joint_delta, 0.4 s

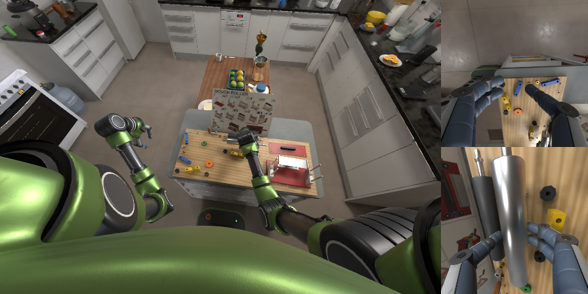R joints -21 7 86 -22 -48 -151, 593 -69 989, 17 0 -98, -98 0 -17, 35, tips 0 -25 144, 12 26 146, -12 26 146. L joints 39 4 123 28 -96 144, 434 440 1161, 0 0 -100, 99 -14 0, 35, tips 0 26 145, 12 -26 146, -12 -26 146. Torso joints 839. Base. Head 8 62. Camera 98 10 1825, 46 6 -88, 13 -99 0

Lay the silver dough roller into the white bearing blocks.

R496501501495496504485t500533483i500471489m500471489 L505502495504500496501t500500500i500500500m500500500 B500514500
